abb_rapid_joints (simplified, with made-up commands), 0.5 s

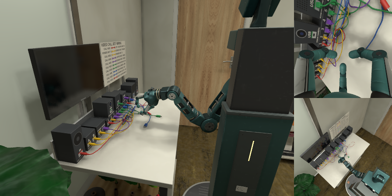R joints -98 20 119 -21 -63 -163, 64 540 110, 8 62 -78, -19 -76 -62, 34, tips 0 -25 136, 22 13 136, -22 13 136. Torso joints 547. Base. Camera -822 285 535, 91 22 -35, 23 -97 -1
MoveAbsJ [-98.0,19.8,119.3,-20.9,-63.0,-162.8], v10, fine, tool0;
g_MoveTo 34.3;
Set_thumb [0.0,-25.4,136.4];
Set_index [22.0,12.7,136.4];
Set_middle [-22.2,12.8,136.4];
Set_torso [546.7];
Set_base [0.0,0.0,0.0];

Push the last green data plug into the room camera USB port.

MoveAbsJ [-86.6,11.2,125.9,-19.5,-66.4,-165.0], v300, fine, tool0;
g_MoveTo 34.1;
Set_thumb [0.0,-25.0,136.4];
Set_index [22.3,12.4,136.3];
Set_middle [-21.4,12.5,136.3];
